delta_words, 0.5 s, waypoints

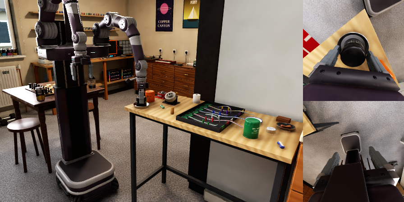R -405 269 1293, 0 100 0, -76 0 -65, 94. L -63 436 1391, 0 100 0, -10 0 100, 84. Base. Camera 486, 0 31 95, 100 -1 0

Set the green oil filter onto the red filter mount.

R right 0 tipaway 0 L right 15 up 66 away 24 tipaway 1 ccw 12 tipleft 1 open 10 B500500500
